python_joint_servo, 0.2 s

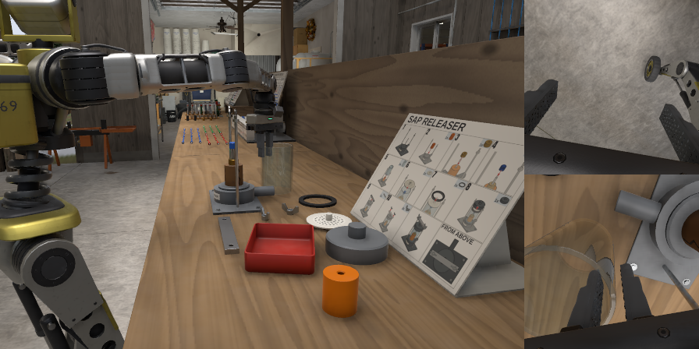R joints 94 15 -103 49 -79 83 -53, 594 -143 131, 0 0 -100, -100 7 0, 20. L joints 63 132 -61 111 109 -92 -16, 160 553 252, 0 0 -100, 0 -100 0, 110. Torso joints 451. Base. Camera -244 -986 342, 68 70 -23, 71 -70 -1
right.servo_j([1.638, 0.264, -1.801, 0.851, -1.381, 1.457, -0.933])
right.gripper.move(0.020)
left.servo_j([1.106, 2.300, -1.063, 1.938, 1.907, -1.597, -0.279])
left.gripper.move(0.110)
torso.move(0.451)
base.move(0.000, 0.000, 0.000)

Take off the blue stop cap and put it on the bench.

right.servo_j([1.642, 0.265, -1.800, 0.853, -1.380, 1.461, -0.932])
